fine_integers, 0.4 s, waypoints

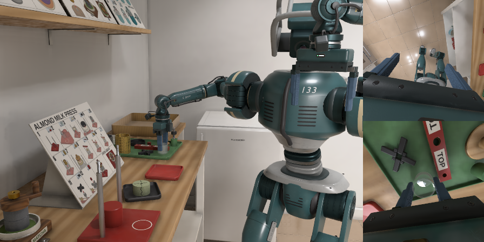R 74 -610 37, 1 0 -100, -94 -33 -1, 47. L 375 182 362, 0 0 -100, 0 -100 0, 110. Base. Camera 1176 445 491, -74 -63 -21, -65 76 0
7410,-61016,3661,-25562,18133,-203,4723,37550,18166,36214,31410,16,6,11000,0,0,0

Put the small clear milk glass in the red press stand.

10455,-58422,6661,-25559,18141,-214,4389,37539,18180,36260,31409,17,5,11000,3,-16,6
